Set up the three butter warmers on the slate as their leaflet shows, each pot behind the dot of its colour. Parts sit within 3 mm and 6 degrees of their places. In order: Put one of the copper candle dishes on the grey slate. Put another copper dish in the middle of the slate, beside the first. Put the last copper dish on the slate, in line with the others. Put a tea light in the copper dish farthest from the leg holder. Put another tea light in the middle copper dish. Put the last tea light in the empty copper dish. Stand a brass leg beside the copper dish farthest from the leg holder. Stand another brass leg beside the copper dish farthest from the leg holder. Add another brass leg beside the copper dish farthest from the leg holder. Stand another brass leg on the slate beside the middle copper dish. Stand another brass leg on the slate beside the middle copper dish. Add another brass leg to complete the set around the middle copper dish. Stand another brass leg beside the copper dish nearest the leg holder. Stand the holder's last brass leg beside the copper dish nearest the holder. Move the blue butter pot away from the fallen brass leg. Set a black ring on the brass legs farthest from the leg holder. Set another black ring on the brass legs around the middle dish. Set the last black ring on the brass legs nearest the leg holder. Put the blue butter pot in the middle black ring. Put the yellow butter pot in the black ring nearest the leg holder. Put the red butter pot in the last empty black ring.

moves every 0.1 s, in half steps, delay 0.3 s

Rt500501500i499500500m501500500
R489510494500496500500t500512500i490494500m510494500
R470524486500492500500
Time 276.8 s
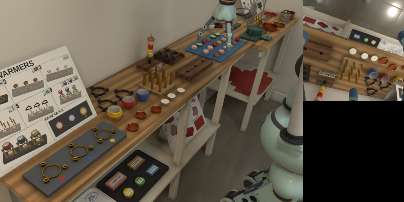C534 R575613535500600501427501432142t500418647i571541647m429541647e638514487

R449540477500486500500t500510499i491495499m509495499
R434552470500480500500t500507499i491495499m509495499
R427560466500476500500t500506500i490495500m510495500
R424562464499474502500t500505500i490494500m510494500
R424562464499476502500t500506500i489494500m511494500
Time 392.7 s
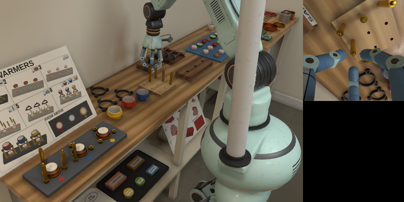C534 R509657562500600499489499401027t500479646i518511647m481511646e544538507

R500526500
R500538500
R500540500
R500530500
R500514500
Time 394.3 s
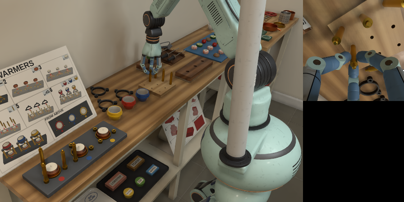C534 R508666562500600500489500401010t500487646i512507647m488507647e541543511

Rt500510495i487493493m513493493
R500498500
R500490500
R500478500i488493493
R498464499
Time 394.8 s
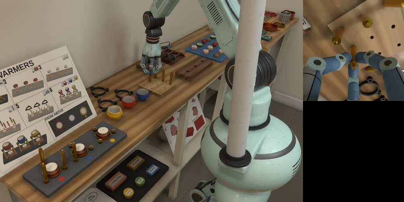C534 R508666562500600499489500401007t500489646i510506646m490506646e541543511

R495452491
R482442468
R469442444
R456462421
R450486410
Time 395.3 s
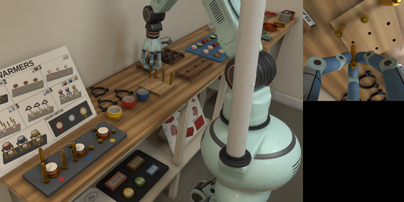C534 R508659562500600500489500401007t500489646i510506646m490506646e543539507

R448498406
R448500406
R446500405
R446500405
R449500407
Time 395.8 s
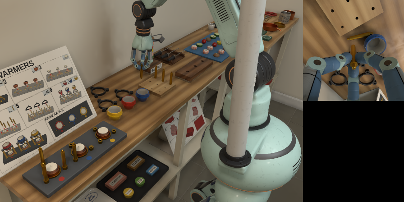C534 R496651541500600500489500401007t500489646i510506646m490506646e542531494

R448500406
R448500406
R447500403
R448498406
R448500406
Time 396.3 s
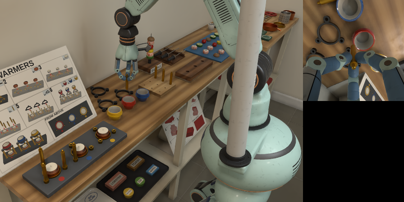C534 R481651516500600500489500401007t500489646i510506646m490506646e537530484

R449500407
R449500407
R448500406500500500500
R448500406
R448500406
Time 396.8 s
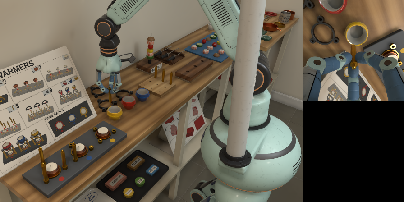C534 R466651490500600500489500401007t500489646i510506646m490506646e530531474

R448500406
R448500406
R448502409
R451510411
R456520421
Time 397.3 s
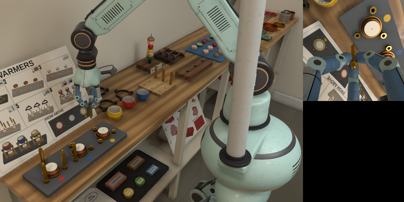C534 R452651464500600501489501401007t500489646i510506646m490506646e521537464

R470536448
R488546477
R497532495
hold
hold
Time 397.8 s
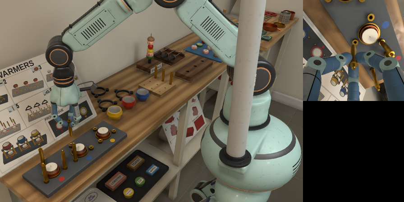C534 R439655443500600500489500401007t500489646i510506646m490506646e511546454

hold
R502506501
R503514503
R502520501
R500520500
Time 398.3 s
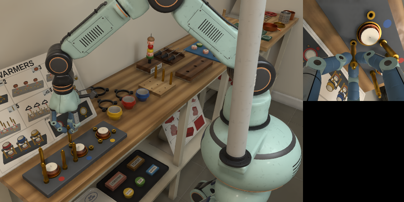C534 R439659442500600500489500401007t500489646i510506646m490506646e510548453

R500512500
hold
hold
R500502500t500507497i491495495m509494495
Rt500502499i497498499m503498499
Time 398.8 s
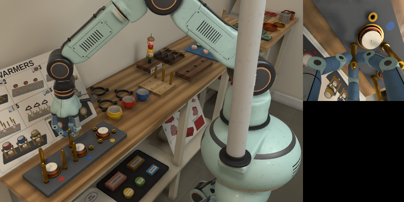C534 R439663442500600500489500401007t500489646i510506646m490506646e508550453

Rt500499500i501501500m499501500
Rt500497500i503502500m497502500
Rt500495500i504502500m496503500
Rt500491500i507504500m493504500
Rt500494500
hold
R500496500t500499501
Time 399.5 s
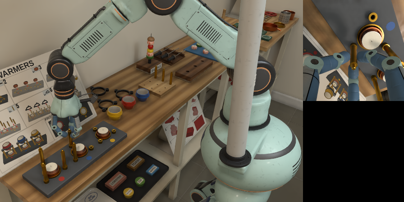C534 R439664442500600500489500401016t500484646i514508646m486508646e508550453

R500482500
R502466501
R508450509
R518444525
R540460553
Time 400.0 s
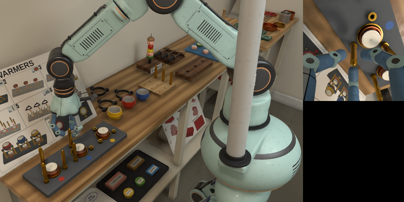C534 R439661443500600500489500401027t500479647i519511646m482510646e509549453

R560480575
R567492586
R569496587
R569498587
R567498588
